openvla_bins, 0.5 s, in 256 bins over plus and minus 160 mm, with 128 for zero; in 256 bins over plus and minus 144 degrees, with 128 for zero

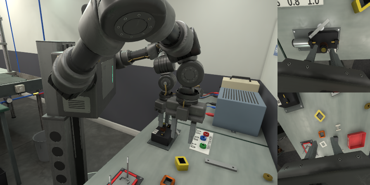R 140 142 507, -3 95 31, 86 18 -47, 44. L 124 148 776, -4 95 30, -71 19 -68, 41. Base. Camera 466, 4 -95 -30

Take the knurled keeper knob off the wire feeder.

128 128 128 128 128 128 102 128 130 129 127 144 133 95 128 128 128
